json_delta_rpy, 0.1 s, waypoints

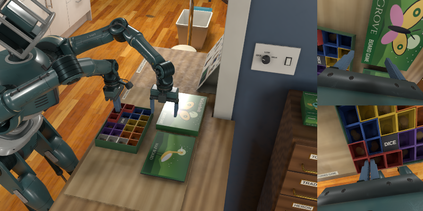R 359 153 56, 14 0 -99, 1 -100 0, 4. L 568 155 76, 0 0 -100, 100 0 0, 90. Base. Camera 846 -1043 992, -20 79 -58, 97 25 1

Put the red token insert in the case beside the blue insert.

{"right": {"position": {"x": 0.0, "y": 0.0, "z": -12.0}, "rotation": {"roll": 0.4, "pitch": -0.5, "yaw": 0.3}, "grip": 0.00}, "left": {"position": {"x": 0.1, "y": 0.1, "z": -0.2}, "rotation": {"roll": -0.7, "pitch": 0.2, "yaw": -0.1}}, "base": {"forward": -0.3, "left": 0.1, "turn_left": 0.0}}
